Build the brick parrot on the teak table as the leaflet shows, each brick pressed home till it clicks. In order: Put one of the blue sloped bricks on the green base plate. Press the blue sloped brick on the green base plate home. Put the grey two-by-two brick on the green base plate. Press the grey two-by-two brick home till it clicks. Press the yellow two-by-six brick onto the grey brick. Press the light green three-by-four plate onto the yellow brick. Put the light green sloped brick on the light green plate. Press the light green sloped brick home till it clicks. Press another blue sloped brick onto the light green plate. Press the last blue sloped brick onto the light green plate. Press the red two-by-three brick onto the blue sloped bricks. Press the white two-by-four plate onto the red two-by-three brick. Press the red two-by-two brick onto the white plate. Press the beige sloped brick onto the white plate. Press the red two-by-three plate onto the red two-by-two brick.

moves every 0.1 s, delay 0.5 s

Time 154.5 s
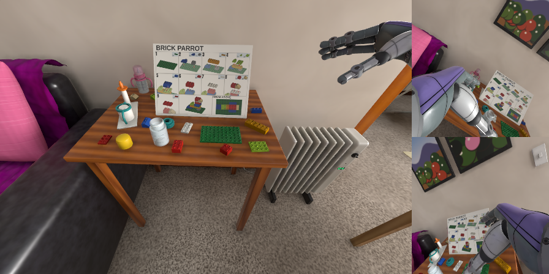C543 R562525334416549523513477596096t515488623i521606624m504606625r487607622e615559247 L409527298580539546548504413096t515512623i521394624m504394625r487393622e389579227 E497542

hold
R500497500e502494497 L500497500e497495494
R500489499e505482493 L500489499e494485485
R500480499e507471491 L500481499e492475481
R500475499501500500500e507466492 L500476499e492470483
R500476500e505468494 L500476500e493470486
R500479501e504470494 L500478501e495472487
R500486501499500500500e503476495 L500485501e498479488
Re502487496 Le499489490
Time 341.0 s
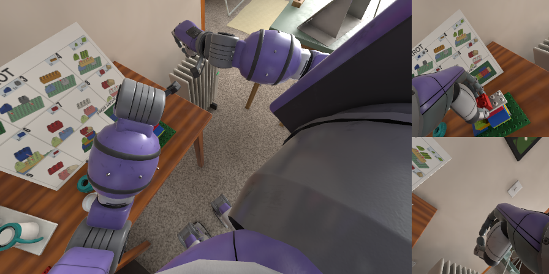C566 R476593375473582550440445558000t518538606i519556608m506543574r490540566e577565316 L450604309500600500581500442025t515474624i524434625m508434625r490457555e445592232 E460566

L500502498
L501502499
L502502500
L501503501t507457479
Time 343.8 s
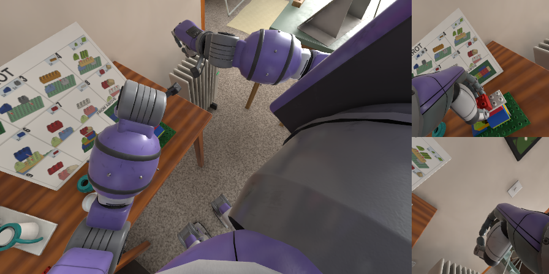C566 R476593375473582550440445558000t518538606i519556608m506543574r490540566e577564316 L450605308500600500582500442027t514477624i524434624m507434624r490457555e445592232 E460566

L499487500t501500501r500502507e509499505
L495492503502500503500r500501505e499498502
L490496506504500507500r500501503e490498499
L487498507506500508500r500500502
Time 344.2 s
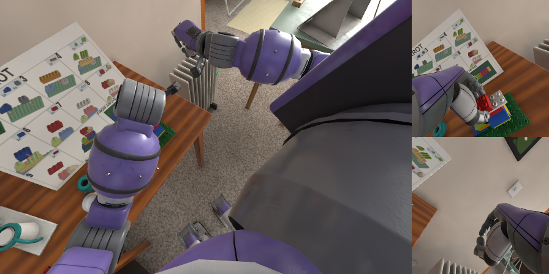C566 R476593375473582550440445558000t518538606i519556608m506543574r490540566e577564316 L450604308500600500581500442033t514479624i524431625m507431625r490457556e445592233 E460566

L488498507506500508500
L492501504
L497505501
L500508500
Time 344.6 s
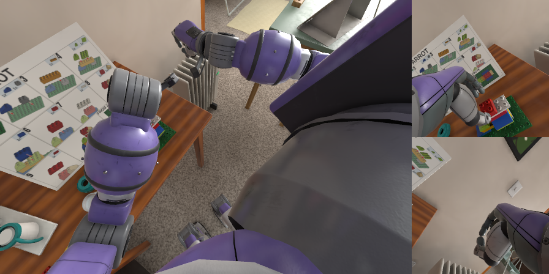C566 R476593375473582550440445558000t518538606i519556608m506543574r490540566e576565316 L448599309497600502581504442042t515482625i524425626m507425625r490460564e445591235 E460566

L500509500
L500509500
L500510500
hold
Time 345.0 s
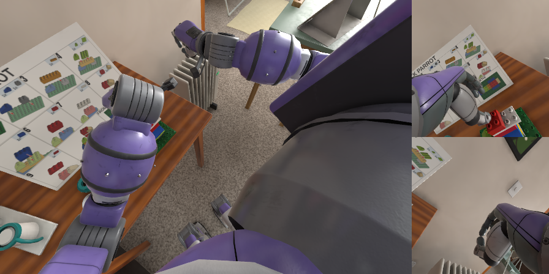C566 R476593375473582550440445558000t518538606i519556608m506543574r490540566e577565316 L444598312488599508581515443042t515482625i524425626m507425625r490460566e442591233 E460566

L499509500
L498504500
L499497500
L499490500
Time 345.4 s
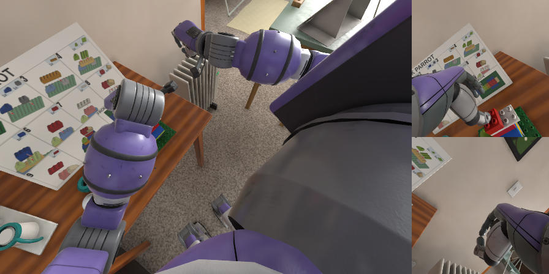C566 R476593375473582550440445558000t518538606i519556608m506543574r490540566e576565316 L444600312488599509581515443041t515482624i524425626m507425625r490460566e443592233 E460566

L500483500t500501500
L500482500
L500484500t500499500
L500490500t500499500e496496506
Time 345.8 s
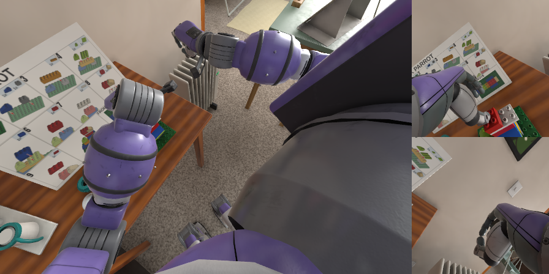C566 R476593375473582550440445558000t518538606i519556608m506543574r490540566e576565316 L444600312489599508581513442041t515481624i524425626m507425625r490460566e443592233 E460566

hold
hold
hold
E507498
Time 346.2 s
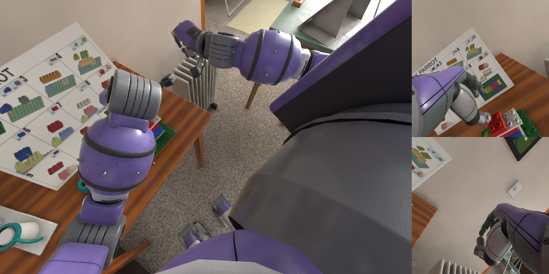C566 R476593375473582550440445558000t518538606i519556608m506543574r490540566e577565316 L444594312488599508581514443042t515482624i524425626m507425625r490460566e443590235 E460566

E527494
E558488
E591481
E620475
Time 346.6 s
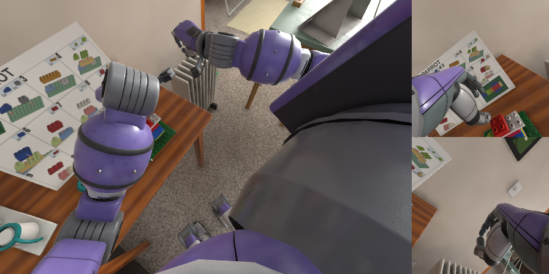C566 R476593375473582550440445558000t518538606i519556608m506543574r490540566e577564316 L444592312488599508581514443041t515482624i524425626m507425625r490460566e442589237 E460566

E639471
E649469
E645470
E630473
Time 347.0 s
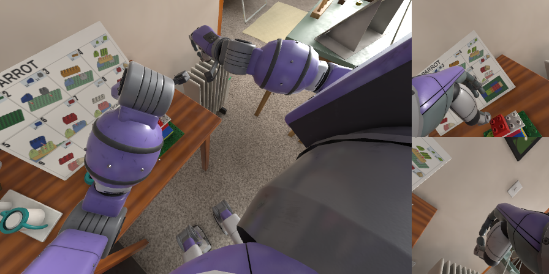C565 R496593376481582553449445566000t518538606i519556608m506543574r490540566e587565303 L455592318489599510572514432041t515482624i524425626m507425625r490460566e443589244 E468564

E603478
E570485
hold
hold
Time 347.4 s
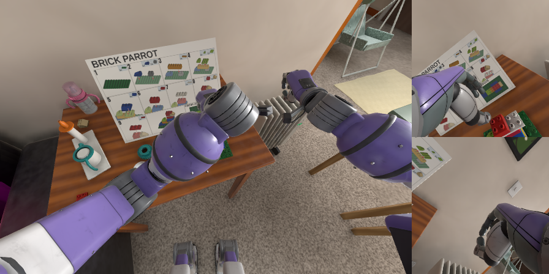C558 R576596350513582555494445583000t518538606i519556608m506543574r490540566e611567239 L509594325497599514522514403041t515482624i524425626m507425625r490460566e458592270 E502557

hold
hold
hold
hold
